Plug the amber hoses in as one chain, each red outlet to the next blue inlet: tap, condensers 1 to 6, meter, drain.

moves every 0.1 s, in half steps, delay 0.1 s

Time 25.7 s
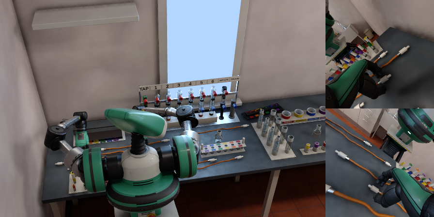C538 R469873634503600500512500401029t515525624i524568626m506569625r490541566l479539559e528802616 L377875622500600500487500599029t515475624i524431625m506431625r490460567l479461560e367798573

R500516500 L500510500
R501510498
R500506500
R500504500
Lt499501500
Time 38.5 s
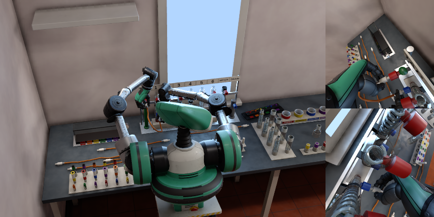C538 R491849669442581499581558497008t514532624i524555626m505556625r490543557l478542551e567788624 L472820665532594509590466528008t514466624i522443626m506443625r490457557l478459552e442768593

R493494516506502487500i491468482m499474483r500501499 L501498518497500512500i495528485m498525484r500500499l500499499
R495498517501502503500t511550468 L498500519501500498500t510451467i494529485m498526484
R496500518497502521500i491468481 L496502518504500482500
R497500521496500529500 L496502518508500473500
R497500523495500531500 L497502521507500470500
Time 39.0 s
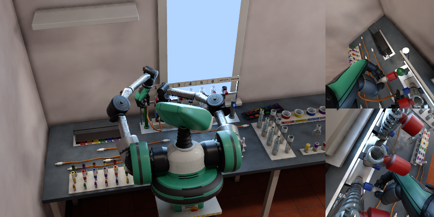C538 R490848670437578499578563496008t515534624i525556627m506557625r490543556l478542551e568789624 L472819667538592509588461528007t513465624i524442626m506443625r490457556l478458551e442769593

R495500522495500531500t508550467i491469483m499475484 L497502521507500470500
R495498522497500527500 L497502521508500473500
R491496520501500507500 L500500520505500493500
R491494516506502485500 L502498521499500517500
R492494514509502474500 L504498521498500530500
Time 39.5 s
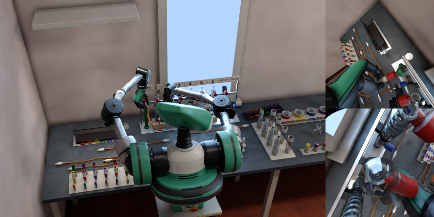C538 R489848672431572498572569495007t514536623i525557627m505559626r490543556l478542551e572791624 L472819667546588510584453528007t513464623i524442626m506442626r490457556l478458551e439771593

R495496515508500473500 L502500521499500528500
R495496515506500476500 L501500518499502522500
R495496515505502483500 L502498514499502517500
hold
L500498515
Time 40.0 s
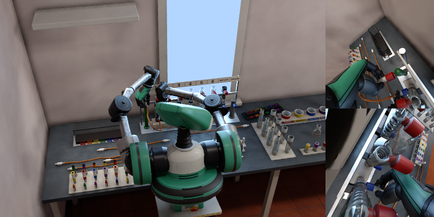C538 R489848672444583500583555497007t513536623i525557627m505559626r490543556l478542551e562789623 L472820668530595507591469528007t513464623i524442626m506442626r490457556l478458551e447770595

R498498514 L500498515502500501500
R498498514504500500500 Lt510452468i493531484m498528482
hold
hold
R499498508502500501500t509545472i491469484m499474484 L500500509t510454471i493530485m498527483
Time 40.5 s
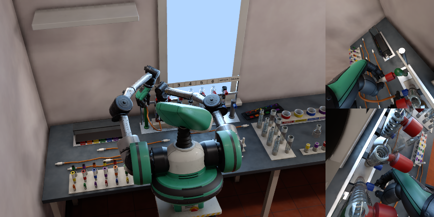C538 R489848672445583501583555497007t514536623i525557627m505559626r490543556l478542551e562789623 L472820668530595507591470529007t513464623i524442627m506442626r490457556l478458551e447770595

R500498504t508540478i492473487m500477487l501500499 L501500503502500501500t508460478i494526488m499524486
R500500500t506534483i493476489m500480489 L500500500500500500500t507465483i495523490m499521489
R501500498500500500500t505531486i494478490m499482491 L501498498t505468486i495521491m499519490
R502498496t505528488i494480492m501484492 Lt505470487i495519492m499518491
Rt505528489i496480492m504484493 Lt505471489i496518493m501516492
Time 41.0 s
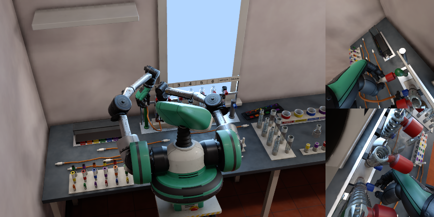C538 R489848672445583501583555497008t513534624i523556627m502558626r490543556l478542550e564788623 L471820668529595508591470529008t512466624i524443626m501443626r490457556l478458551e446769595

Rt505527489m504485493 L504498495t506472489i496517493
Rt503526490i492482493m500485493 Lt506473490i497516494m505514493
R497498501i491484494m498486493 Li496516494
Rt502525491m498487494l500500501 L503500497t504475490i497515494m501514493
Rt502516494i497491496m499493495r500499502 Lt503484494i498509496m499507496r500501502l501501502
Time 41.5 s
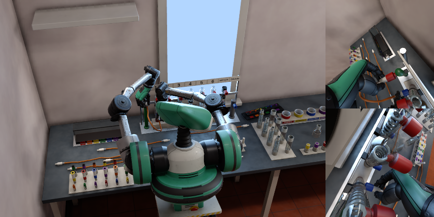C538 R490848671445583501583555497009t515534624i525556627m506558626r490543556l478542551e564788623 L472819668529595508591470529008t514466625i525442627m507443626r490457556l478458551e446769595

Rt501501498i500506499m500504498r500498507l501498505 Lt501499498i499497498m499496498r500502507l502503504
R499498497t500492500i499512499m500510499l501498505 L503500499t501508500i499489499m500489499r500501506l501501505
Rt500490501i499513499m500510500r500499504 Lt501510500i499490499m500489499r500501504l500501504
Rt500491501i499508499r500500502 Lt501509501i499492500m500492500r500500502
Rt500497500i499502499m500502500r500500502l500500502 Lt500504500i500498500m500498500r500500502l500500502
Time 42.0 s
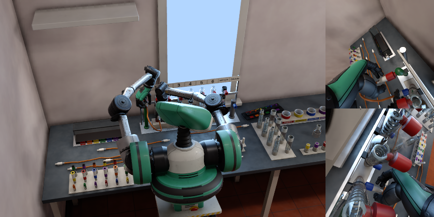C538 R489848671445583501583555497030t515525624i524570626m506569625r490541563l479540556e564788623 L472820668530595508591470529029t515475624i524431625m506431625r490459563l478460557e446769595

Lt500501500r500500502l500500502
Ri500499500r500500502l500500502 Lr500500502
Rl500500502
Rr500499501 Lt500499500r500501501l501500501
R503496497r500499501l500499501 L499496497
R507490494 L498492495
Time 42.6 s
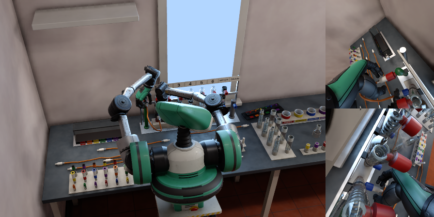C538 R490848671445583501583555497030t515524624i524569625m506569625r490540566l478539559e564788623 L472819668530595508591470529029t515475624i524431625m506431625r490460566l479460559e446769594

R511484490e515482500 L498486490
R515478485 L498480486
R522474479 L496470479
R528472475501498498500 L493468471
R532476477503492499500 L482472461502496501500e469474471
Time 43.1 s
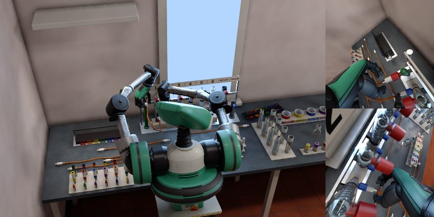C538 R494843667445583501583555498030t515524624i524569625m506569625r490540566l478539560e571783623 L471814663530595508591470529029t515475624i524431625m506431625r490460566l479460559e442765591

R530484481505484498500 L472482455504494502500
R529500489507474494500 L457496444507490503500
R528510497510468493500 L445512436511486505500
R528518501512464492500 L434526432513482506500
R527520503512462492500 L430534430513482506500
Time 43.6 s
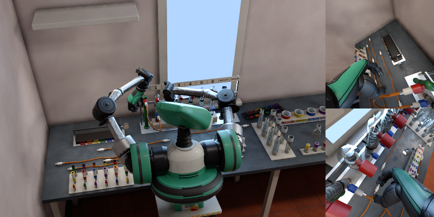C538 R502843664449586495583551522030t515524624i524569625m506569625r490540566l478539560e581781623 L459815649525595519588470536029t515475624i524431625m506431625r490460566l479460559e425762578

R527522503512462492500 L430534430515480505500
R527522503512464492500 L431534428515480505500e434518423
R527520503512464492500 L431534428513482506500
R525518502512462492500 L434534432511484505500
R525518502512462492500 L441530441509486504500
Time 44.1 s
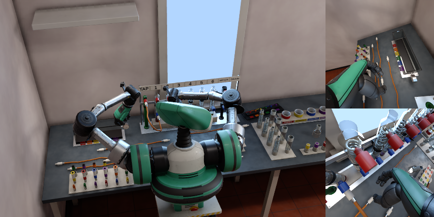C538 R510849665458590489573540555030t515524624i524569625m506569625r490540566l478539560e588781622 L440824632517592535583468546029t515475624i524431625m506431625r490460566l479460559e407769557

R523518502512462492500 L451526452507488503500
R523518502512464492500e527492492 L467518466505492504500
R523518502511464494500 L481510479
R523518503513462495500 L491504490
R525520502512462492500
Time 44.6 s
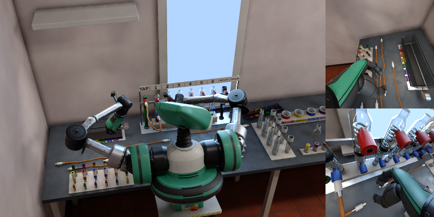C538 R516854665468594487552528580030t515524624i524569625m506569625r490540566l478539560e595781620 L431828624513591540581467549029t515475624i524431625m506431625r490460566l479460559e401776548

R523518502512464492500 L500500500500500500500
R522518501512464492500
R523518502514462493500 L500498500
R523518502513462495500
R523518502511462494500
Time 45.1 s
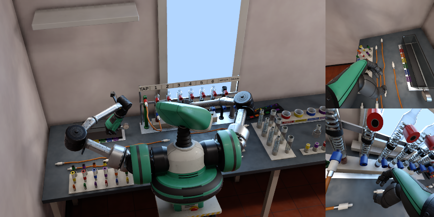C538 R522859665479597490523515596030t515524624i524569625m506569625r490540566l478539560e604782618 L431828624513591540581467549029t515475624i524431625m506431625r490460566l479460559e401776548

R526520501512462492500
R530524500512464492500
R532526501511464494500
R534528502511466494500
R532526501509472495500
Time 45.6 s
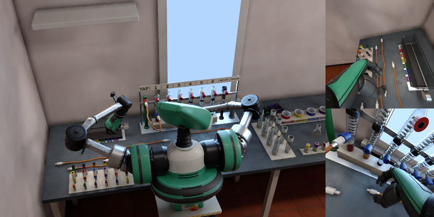C538 R530865666488599495491503600030t515524624i524569625m506569625r490540566l478539560e613785614 L431828624513591540581467549029t515475624i524431625m506431625r490460566l479460559e401776548

R524520500506480496500
R515512500505486498500
R509506500
hold
hold
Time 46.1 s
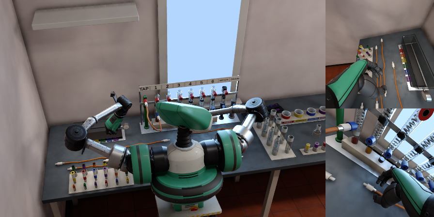C538 R534869666490599498480500598030t515524624i524569625m506569625r490540566l478539560e617787612 L431828624513591540581467549029t515475624i524431625m506431625r490460566l479460559e401776548

hold
R496502500
R491506500
R487512501
R485516500
R486520498
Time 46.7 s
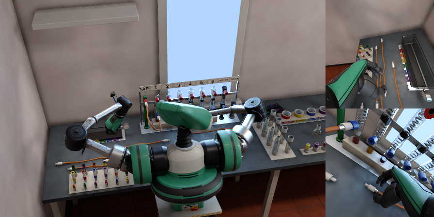C538 R532871666490599498480500598030t515524624i524569625m506569625r490540566l478539560e614788614 L431828624513591540581467549029t515475624i524431625m506431625r490460566l479460559e401776548

R490520498
R494516499
R497514501
R500510500
hold
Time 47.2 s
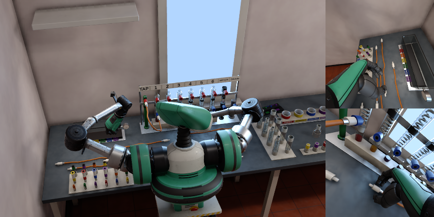C538 R530875666490599498480500598030t515524624i524569625m506569625r490540566l478539560e612790615 L431828624513591540581467549029t515475624i524431625m506431625r490460566l479460559e401776548

R501504498
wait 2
Rt500502500i500497500m500498501 Lt500504500i500497500m500497500
Rt500504500i500495500m500496500 Li500496500m500496500
Rt500504500i500495500
Rt500504500i500495500m500496500
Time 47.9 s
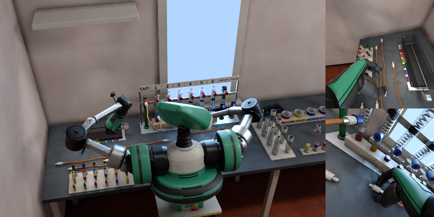C538 R530875666490599498480500598024t515527624i524565625m506566625r490540566l478539560e612791615 L431828624513591540581467549035t515478624i524428625m506428625r490460566l479460559e401776548

Rt500503500i500495500m500496501
Rt500503500i500495500
Rt500503500i500495500m500496500
Rt500504500i500494500m500495500
Rt500499500i500500499
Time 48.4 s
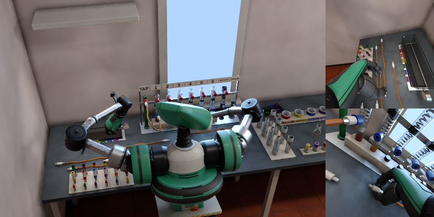C538 R530875666490599498480500598014t515531624i524559626m506561625r490540566l478539560e612791615 L431828624513591540581467549037t515479624i524427625m506427625r490460566l479460559e401776548

Ri499500499m500496500
Rt500505499i499495499m500499500
Rt501515496i498491498m500497498r500500498l501501498
Rt502522493i498488496m500494497r500500497
Rt503523492i498488495m500492496l501501497
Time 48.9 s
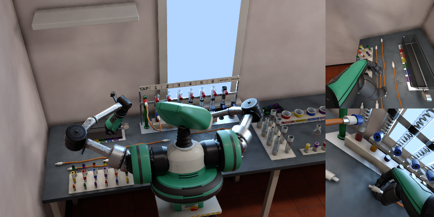C538 R530876666490599498480500598011t515532624i524557626m506558624r490540565l479539558e612791615 L431828624513591540581467549037t515479624i524427625m506427625r490460566l479460559e401776548

Ri498487495r500500497
Rr500500497l500500498 L505496502500498496500
R500500500r500500497l500500498 L514494504498494490500
R500496500500502500500r500500497l500500498 L524488506497490483500
R500492500499502502500t503518494i496489496m499494497l500501498 L534482508495488476500
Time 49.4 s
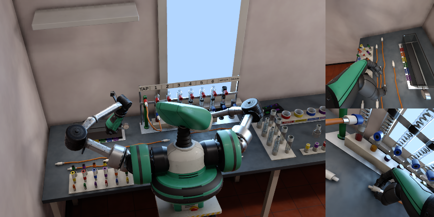C538 R530876666490599498480500598010t514533624i525556626m507558624r490540560l479540555e612791615 L433827624516591539578464552037t515479624i524427625m506427625r490460566l479460559e401775549

R500482500498502504500t503515495i497491496m499495498r500501497l500501498 L542478508495484472500
R502474501498502505500l500501498 L548476510495482467500
R502464501496502509500l500501498 L550476511494482464500
R502458501495504511500i497490497r499501499 L552476512494482464500
R502450501494506513500 L552476510494482464500
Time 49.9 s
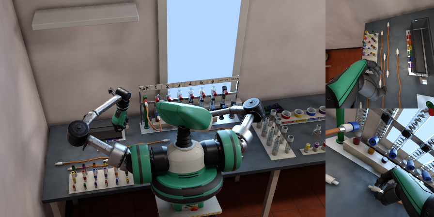C538 R530869666485599496482501598010t514532624i525557625m506558624r491541557l478542552e616788613 L446821627535586538556448564037t515479624i524427625m506427625r490460566l479460559e403773554

R502442501494506515500 L551478509494482464500
R504432502491506516500t504515496r500501499 L549478508494482464500
R503424503490508517500 L547478508494482464500
R502418505490508522500 L546480509494482464500
R504412506489510526500e527484475 L546480509494482464500e501500503
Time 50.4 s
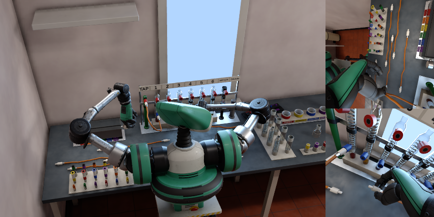C538 R531852667470595491488506599010t515532624i524557626m506558625r490542556l478542551e623785607 L460815629554574541527439575037t515479624i524427625m506427625r490460566l479460559e404774556

R506404507488510527500e525482474 L544480509494482464500e498504499
R504400506488512527500 L545480507494482464500
R503400508487512529500 L545482507494482464500
R504402511484512530500 L545482507494482464500
R505404513484512530500 L545482507494482464500
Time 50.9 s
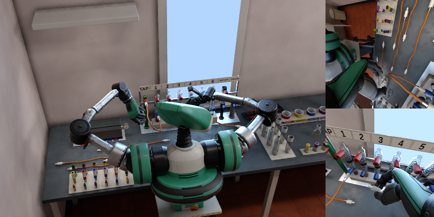C538 R531826668446583486496514599010t515532624i524557626m506558625r490542556l478542551e629782601 L472809632567557547494441581037t515479624i524427625m506427625r490460566l479460559e403776557

R504406515486512531500 L547482508494482464500
R505412518485514533500 L547480508496482463500
R505418518485514533500e507492490 L545482507495482463500
R505426519485514533500 L545482507494482464500
R504432521485514533500t504517494i498488495r500501500 L548482506494482464500
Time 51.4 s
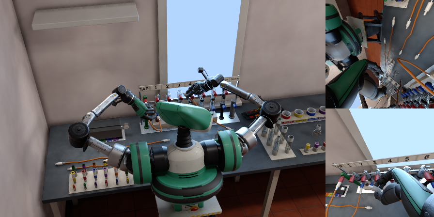C538 R531802673423562484501527596010t515532624i524557626m506558625r490542556l478542551e630781599 L485803634574537556463453580037t515479624i524427625m506427625r490460566l479460559e402780556

R505438524485514533500t504518494i497487495 L548482506494482464500
R505440524485512533500 L547480508494482464500e495512496
R503440523486512531500t505518494m500494497 L551480507494482464500
R503438523487512529500i498487495 L556478507496482465500
R502436521488512527500 L564474509496482465500
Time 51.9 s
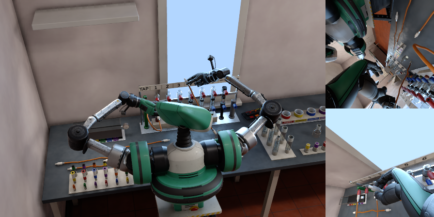C538 R532785679407535487502540592010t514533624i523557626m506558625r490543556l478542551e630782599 L498798637573518566438474574037t515479624i524427625m506427625r490460566l479460559e401784556

R503436519489512526500t504515495i498489495m499496498 L572470510496482465500
R503432517490510524500 L574470511495484467500
R503428517490510522500i497489496e490482502 L568472508497486472500
R502424514491508520500t505517495i497488496m500494498 L552478506498490479500
R502420510492508518500t506519494i497486495 L533484504499494487500
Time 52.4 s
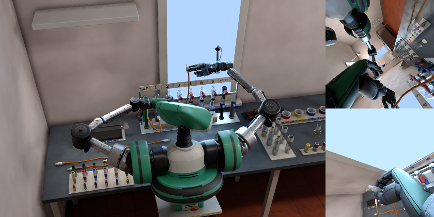C538 R533766684401512494501549587010t514533624i524557626m506558625r490543556l478542551e627778601 L515790640565503576424497565037t515479624i524427625m506427625r490460566l479460559e404788565

R504412506494506515500t506521493i497485494m500492497 L515490500
R505406502496506514500 L505496498
R506400501497504512500 L501498498
R507396499497504507500e471456502
R508398497498504505500
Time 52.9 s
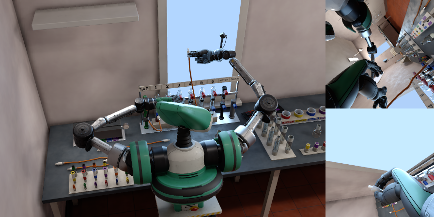C538 R534742685400499498498553585010t515533624i524557626m506558625r490543556l478542551e622771602 L518788640564500577423500564037t515479624i524427625m506427625r490460566l479460559e404789566

R507404494498502505500
R507414494498502505500
R508420497
R508428497499502502500
R508434497
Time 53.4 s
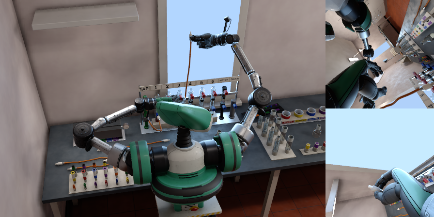C538 R536718684400496500498554584010t515533624i524557626m506558625r490543556l478542551e612761604 L518788640564500577423500564037t515479624i524427625m506427625r490460566l479460559e404789566

R506444496499500502500
R507452494
R506462496
R505470498
R503480499
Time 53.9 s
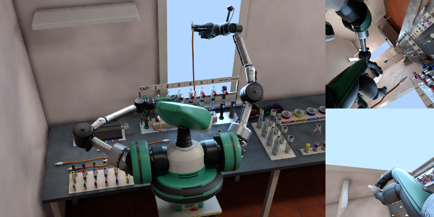C538 R538706684400495500497555583010t515533624i524557626m506558625r490543556l478542551e603755604 L518788640564500577423500564037t515479624i524427625m506427625r490460566l479460559e404789566

R501486498
hold
hold
hold
hold
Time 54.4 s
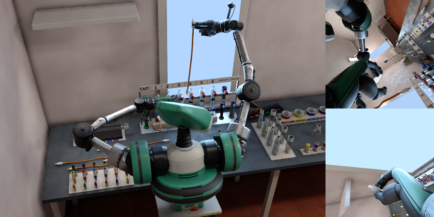C538 R538703683400495500498555583010t515533624i524557626m506558625r490543556l478542551e601754604 L518788640564500577423500564037t515479624i524427625m506427625r490460566l479460559e404789566

hold
L501498498
hold
hold
hold
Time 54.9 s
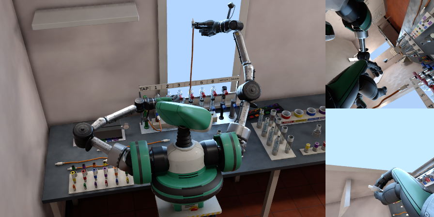C538 R538703683400495500498555583010t515533624i524557626m506558625r490543556l478542551e601754604 L518788640564500577423500564037t515479624i524427625m506427625r490460566l479460559e404789566

hold
hold
hold
hold
hold
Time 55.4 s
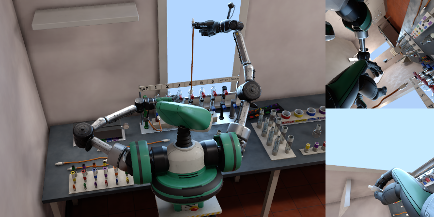C538 R538703683400495500498555583010t515533624i524557626m506558625r490543556l478542551e601754604 L518788640564500577423500564037t515479624i524427625m506427625r490460566l479460559e404789566

hold
Rt506520493i497484493m500493497
hold
hold
hold
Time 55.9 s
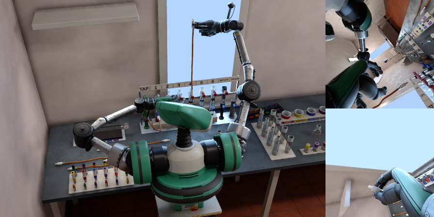C538 R538703683400495500498555583009t515533624i525556626m507558625r490543556l478542551e601754604 L518788640564500577423500564037t515479624i524427625m506427625r490460566l479460559e404789566

hold
hold
hold
hold
hold
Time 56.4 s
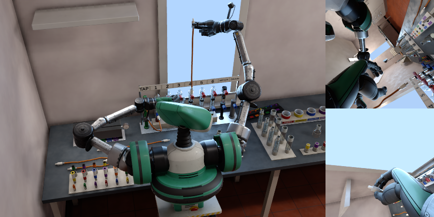C538 R538703683400495500498555583009t515532624i525556626m507558625r490543556l478542551e601754604 L518788640564500577423500564037t515479624i524427625m506427625r490460566l479460559e404789566

L502500501
L507502510
L513504521498500499500
Rt507521493 L523508536496500498500
L530512550496500500500
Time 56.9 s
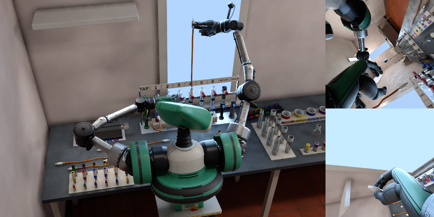C538 R538703683400495500498555583009t515532624i525556626m507558625r490543556l478542551e601754604 L520789643564501577423501564037t515479624i524427625m506427625r490460566l479460559e407789571

L536514557496500500500
L537516560496500500500e542496553
L536514557496500500500
L534510552
L528508541498498499500
